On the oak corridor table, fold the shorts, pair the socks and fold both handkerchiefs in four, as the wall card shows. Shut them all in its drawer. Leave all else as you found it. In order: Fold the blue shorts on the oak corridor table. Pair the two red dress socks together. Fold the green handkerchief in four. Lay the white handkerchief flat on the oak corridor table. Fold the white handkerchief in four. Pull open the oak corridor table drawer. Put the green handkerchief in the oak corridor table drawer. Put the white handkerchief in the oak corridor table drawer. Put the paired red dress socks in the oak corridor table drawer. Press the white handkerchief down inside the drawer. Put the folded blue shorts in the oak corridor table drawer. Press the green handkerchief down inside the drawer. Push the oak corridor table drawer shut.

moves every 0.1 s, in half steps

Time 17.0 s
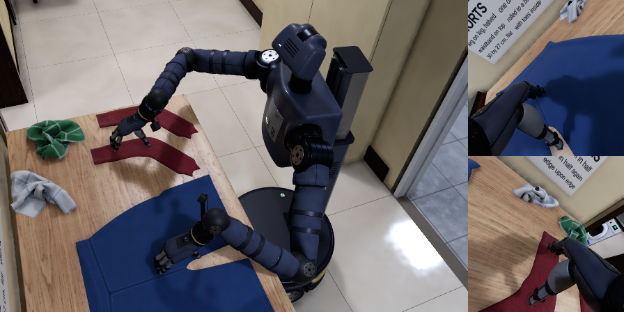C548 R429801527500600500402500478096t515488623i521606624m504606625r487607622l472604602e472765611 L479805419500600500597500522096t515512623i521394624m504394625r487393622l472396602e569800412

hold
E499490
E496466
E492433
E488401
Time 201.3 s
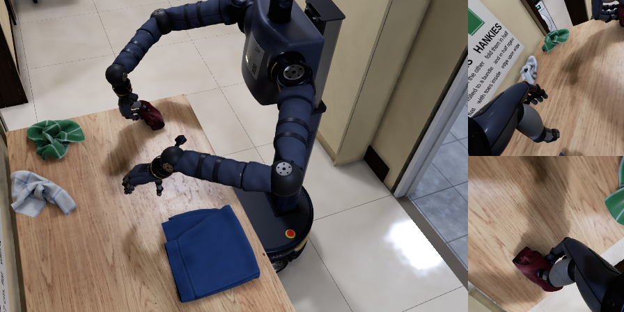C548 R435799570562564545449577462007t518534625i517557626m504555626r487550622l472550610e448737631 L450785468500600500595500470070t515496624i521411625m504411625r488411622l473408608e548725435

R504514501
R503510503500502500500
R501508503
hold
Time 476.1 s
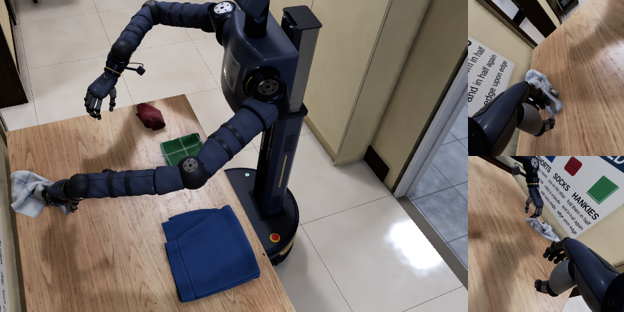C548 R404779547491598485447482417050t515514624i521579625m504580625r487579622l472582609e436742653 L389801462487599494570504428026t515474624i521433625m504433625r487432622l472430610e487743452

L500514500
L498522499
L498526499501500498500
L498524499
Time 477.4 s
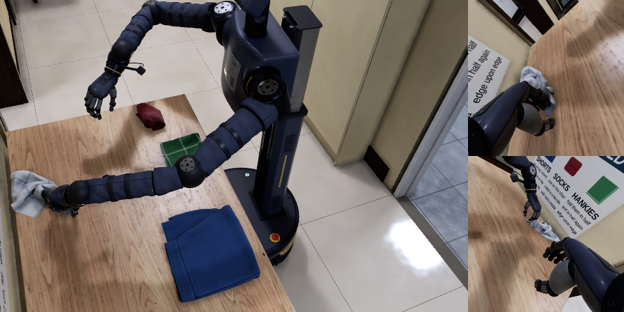C548 R404779547490598485447482417050t515514624i521579625m504580625r487579622l472582609e436742653 L388808462488599494570504429022t515473625i521436626m504436625r487435622l472434610e485747456

L493508506t500494500i500506500m500505500r500505500l500506500
L493508506t501494500i500506500m500505500r500505500l500506500
L495508507t501493499i500506499m500505500r500506500l500506500
L495508507t501492499i500506500m500505500r501506500l500506500
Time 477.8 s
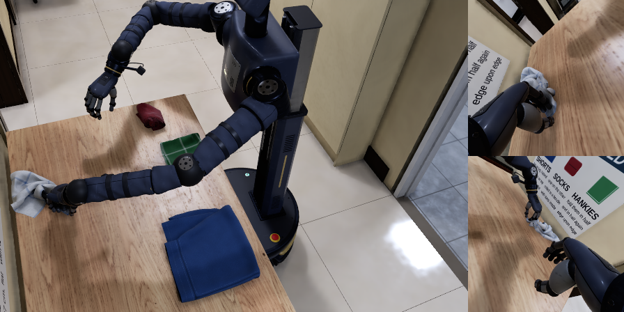C548 R404779547490598485447482417050t515514624i521579625m504580625r487579622l472582609e436742653 L387808463488599494570504428012t514469625i521443625m504442625r487441622l472441610e484747457

L495508507t501492499i500505500m500505500r501506500l500506500
L496508505i500505500m500505500r500506500l500506500
L499508504t501495500i500505499m500505500r500505500l501506499
Lt501496500i500504499m500505500r500506500
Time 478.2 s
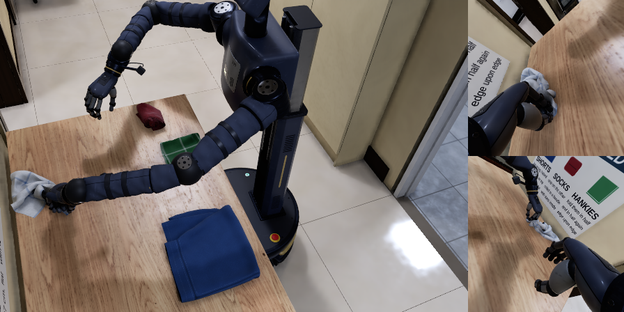C548 R404779547490598485447482417050t515514624i521579625m504580625r487579622l472582609e436742653 L386808464488599495570505429000t514463624i521450625m504448625r487449622l472449610e483747458

Lt501495500m500505500
L499508502t501493500m500504500l500501500
hold
Lt501492499
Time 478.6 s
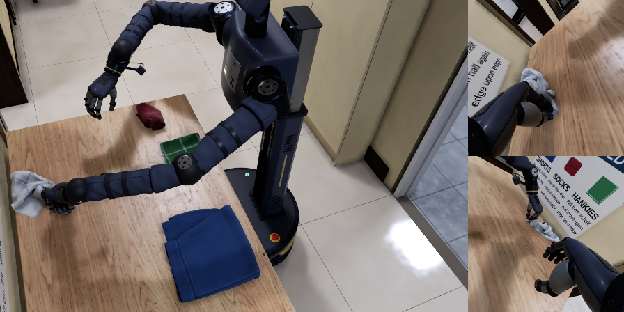C548 R404779547490598485447482417050t515514624i521579625m504580625r487579622l472582609e436742653 L387808464488599495570505429000t514461626i521451625m504452626r488453622l473451609e483747458

Lt502485494i499506498m500504498
L500508500t504473488i498512495m501508496
L502502501t505465481i498518491m501510494
L506494500502500501500t505467483e510492485
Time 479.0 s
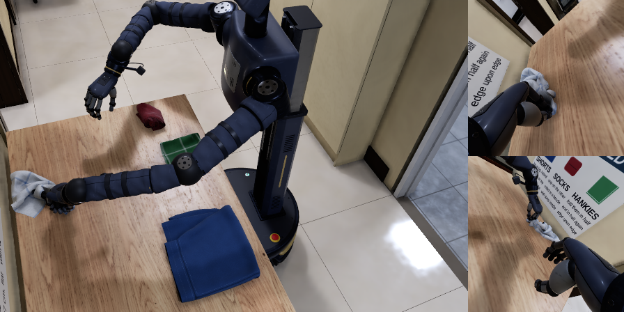C548 R404779547491598485447482417050t515514624i521579625m504580625r487579622l472582609e436742653 L387808464488599495570505428000t513456624i519450626m505452626r488453622l473451609e483747458

L511486500504498501500
L514478497503498503500
L515476500503498503500
L513478499503498503500
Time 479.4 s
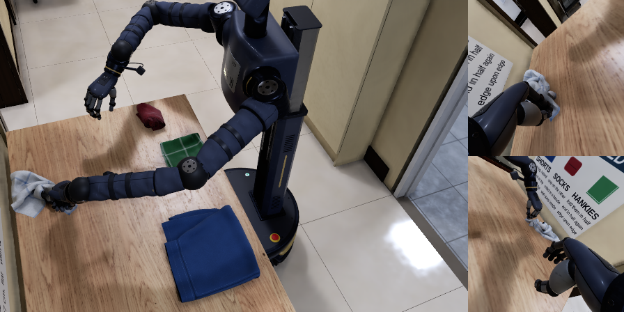C548 R404779547491598485447482417050t515514624i521579625m504580625r487579622l472582609e436742653 L389804464486599496571507429000t515455624i521449626m507452626r488453622l473451609e488745452

L511480500503498503500
L511482500
L509486499502500501500t501494497i500504498m497500498r500496500l500497500
L507490498502500501500t500496498i500503499m497499499l500496500
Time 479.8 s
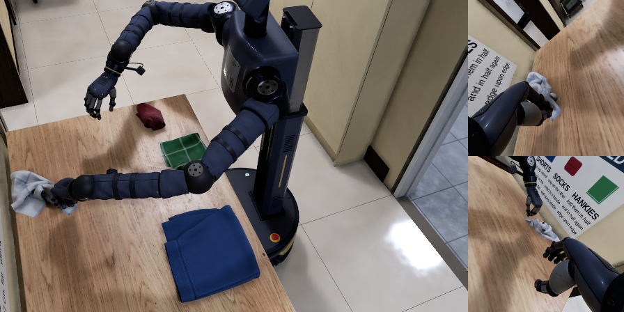C548 R404779547491598485447482417050t515514624i521579625m504580625r487579622l472582609e436742653 L391801464485599498571509430000t515456624i521449626m506451626r488452622l473450609e491744449

Lt500496498i500503499
Li500503499
Lt500499499i500502499m500499500
hold
Lt501498499
Lt501497499m500501500
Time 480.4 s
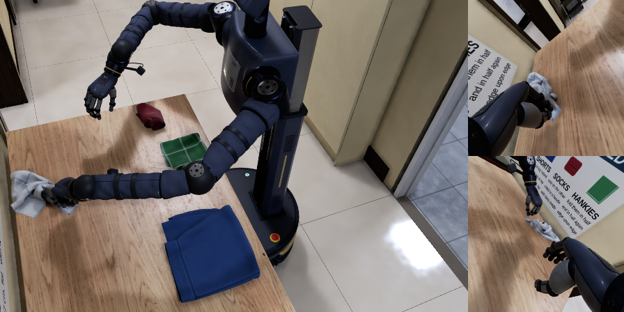C548 R404779547491598485447482417050t515514624i521579625m504580625r487579622l472582609e436742653 L392800464485599498571510430000t514457623i522448626m504449626r488449622l473447609e492744448

L500498500500494500500t501500499i500499500m500498500r500497500l499497501
L500494500502488501500t500513501i501487502m499488501r499488501l496487502
L500488500503480499500t500526501i501475501m500477501r500478501l499475501
L500486500503472499500t500531501i500474501m501476501r500476500l501473499
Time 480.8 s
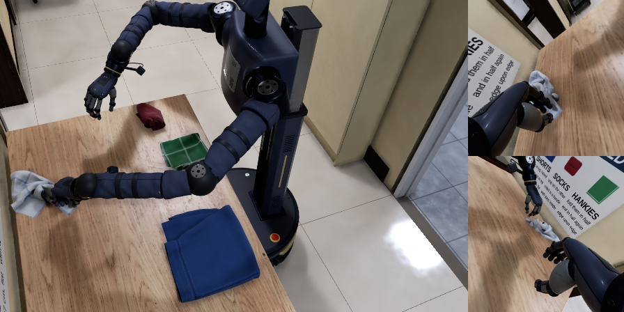C548 R404779547491598485447482417050t515514624i521579625m504580625r487579622l472582609e436742653 L392799463485599498577510437017t514469624i523436627m503438626r487437623l470434611e494743447

L499486502503468499500t500521500i499485499m501485499r501485499l502482499
L500488500503468499500i499491499m500489499r500490499l502491499
L500488500503468499500r500494499e510472487
L500490500503468497500t501501500i499497499
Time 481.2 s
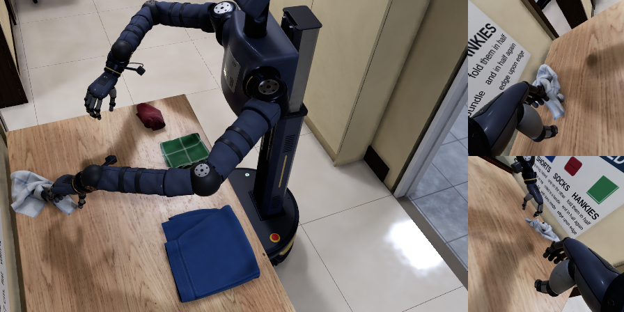C548 R404779547491598485447482417050t515514624i521579625m504580625r487579622l472582609e436742653 L391796464487599497589511457055t514489624i522418626m504419626r488419622l472415610e496739443

L500490500503468497500t501499500
L500492500503466497500t501499500r500499500
L500494500503466499500m501500500
L499496502503468499500
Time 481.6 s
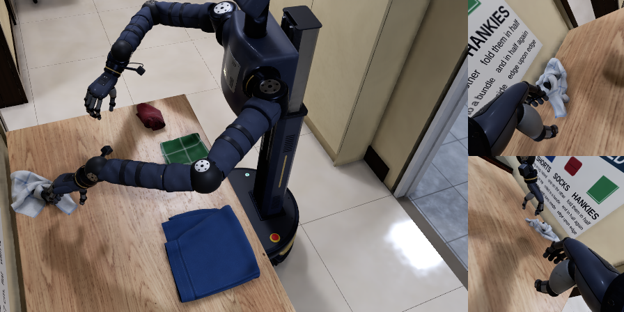C548 R404779547491598485447482417050t515514624i521579625m504580625r487579622l472582609e436742653 L391795463489599496597510480056t515489624i521418625m504418626r488417621l473415610e497735442

L499498502503468497500
L500498500503466497500
L497498501503466499500
L497500501503468499500
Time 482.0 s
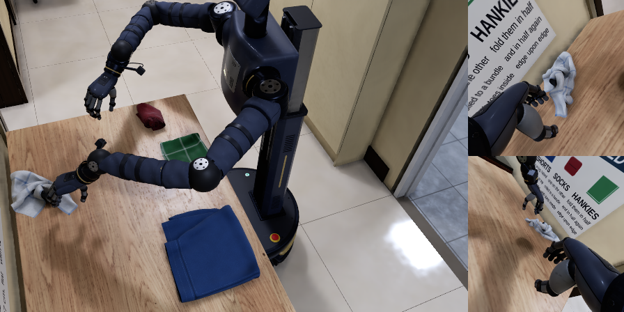C548 R404779547491598485447482417050t515514624i521579625m504580625r487579622l472582609e436742653 L391794463492600496600508504056t515489624i521418625m504418626r488417621l473415610e495734443

L495502502503468497500
L495502502503468497500e480496514
L492502503503468499500
L491502505503468499500
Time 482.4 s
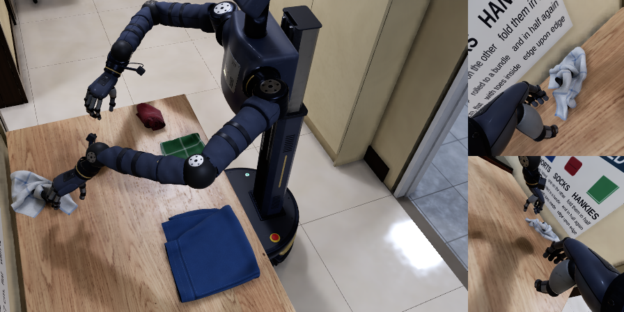C548 R404779547491598485447482417050t515514624i521579625m504580625r487579622l472582609e436742653 L390795464494600496596507528056t515489624i521418625m504418626r488417621l473415610e492734446

L492506503503466497500
L490506503503468497500
L488508504501468498500
L488508504501468498500
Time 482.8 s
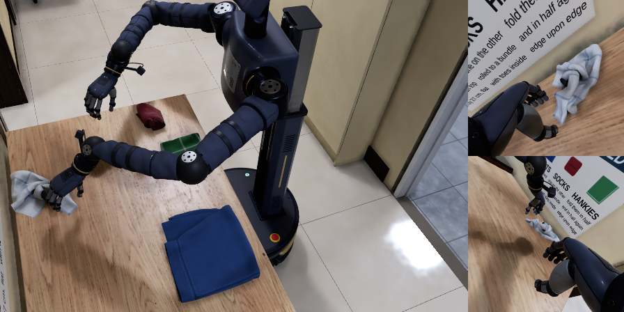C548 R404779547490598485447482417050t515514624i521579625m504580625r487579622l472582609e436742653 L388796465497600497586504550056t515489624i521418625m504418626r488417621l473415610e487735451

L489508506503470499500
L490508505503472499500
L490508503501478498500
L493506502501484498500
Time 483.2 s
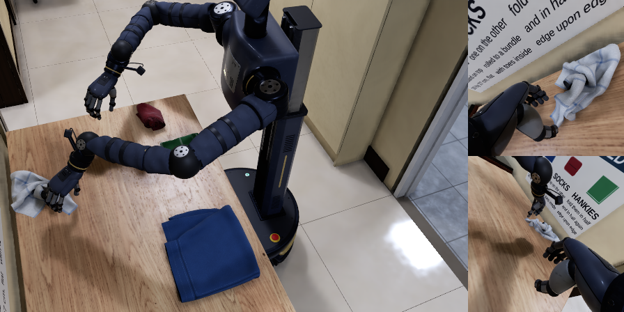C548 R404779547490598485447482417050t515514624i521579625m504580625r487579622l472582609e436742653 L386798466498600499574502567056t515489624i521418625m504418626r488417621l473415610e481737456

L497504501501490498500e489496513
hold
L500498500
hold
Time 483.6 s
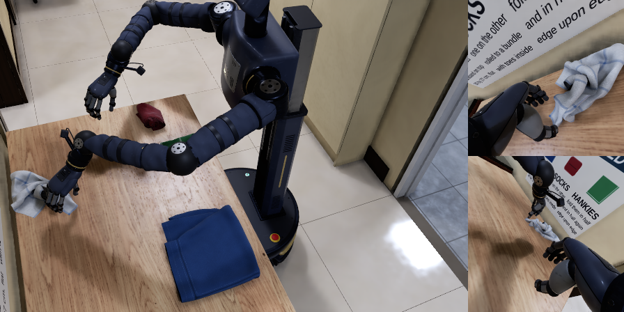C548 R404779547491598485447482417050t515514624i521579625m504580625r487579622l472582609e436742653 L385798466499600499571501570056t515489624i521418625m504418626r488417621l473415610e480736458

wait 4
L498500499
hold
hold
hold
L502508501
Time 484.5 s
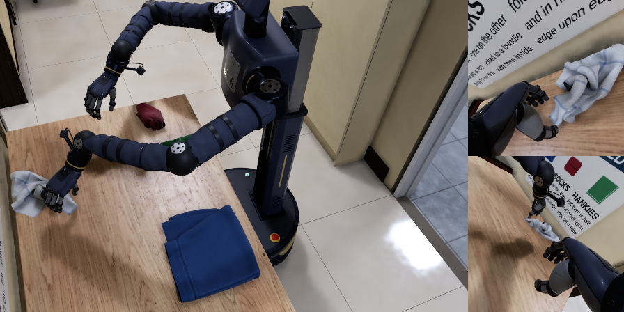C548 R404779547491598485447482417050t515514624i521579625m504580625r487579622l472582609e436742653 L385798466499600499571501570056t515489624i521418625m504418626r488417621l473415610e480736458

L502518501
L502528501
L500532500
L499532502
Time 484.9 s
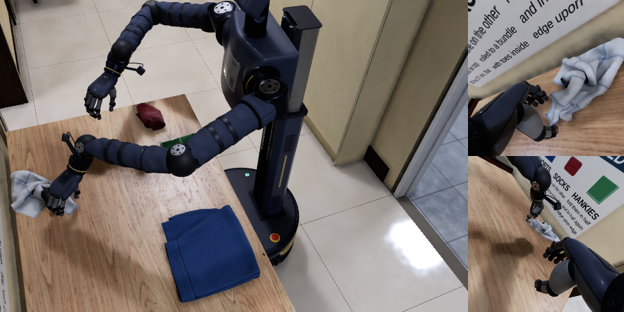C548 R404779547491598485447482417050t515514624i521579625m504580625r487579622l472582609e436742653 L385804466499600499571501570056t515489624i521418625m504418626r488417621l473415610e480739459

L499528502
L502522501
L502512501
L500506500
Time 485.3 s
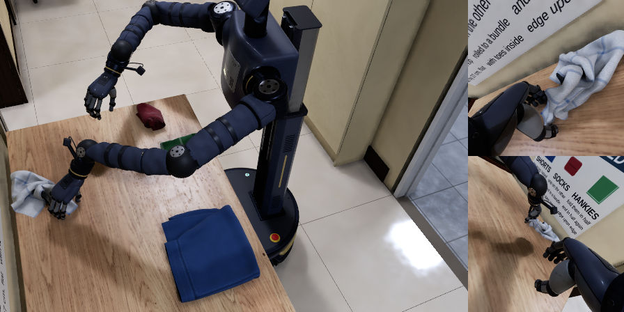C548 R404779547491598485447482417050t515514624i521579625m504580625r487579622l472582609e436742653 L385808466499600499571501570056t515489624i521418625m504418626r488417621l473415610e479742460

hold
hold
hold
Lt500495500i500505500m500506500r500505500l500503500
hold
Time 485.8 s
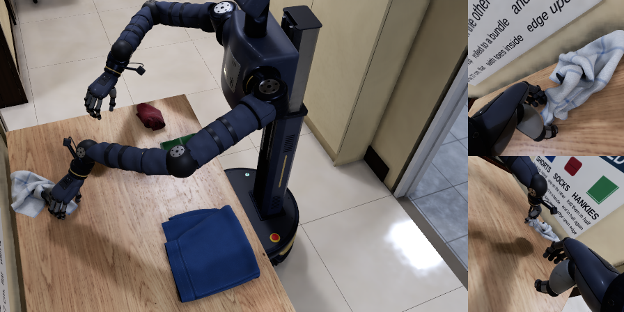C548 R404779547490598485447482417050t515514624i521579625m504580625r487579622l472582609e436742653 L385808466499600499572501570052t515488624i521420625m504421626r488420621l473417610e479742460

Li500505500m500506500r500505500l500503500
Lt500495500i500505500m500506500r500505500l500503500
Li500505500m500506500r500505500
Lt500495500i500505500m500506500r500505500l500503500
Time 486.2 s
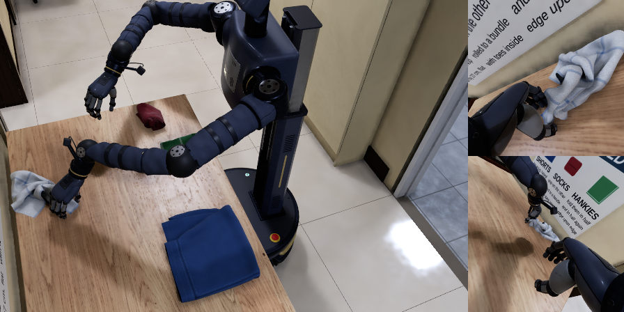C548 R404779547490598485447482417050t515514624i521579625m504580625r487579622l472582609e436742653 L385808466499600499572501570043t515485624i521426625m504429626r488426622l473420610e479742460

Lt500495500i500505500m500506500r500505500l500503500
Lt500495500i500505500m500506500r500505500
Lt501495500i500505500m500506500r500505500l500503500
Lt501494500i500505500m500506500r500505500l500503500
